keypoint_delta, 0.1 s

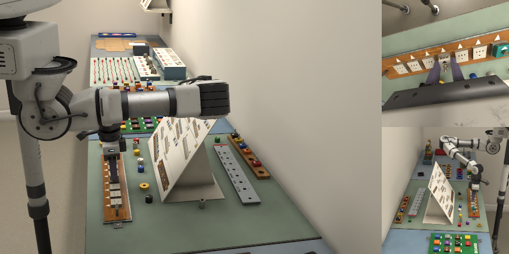R -212 628 1102, 6 100 1, -22 0 98, 26. Base. Camera 670, 2 39 92, 100 -4 0

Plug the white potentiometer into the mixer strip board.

R500504500495500525506500475 B500500500
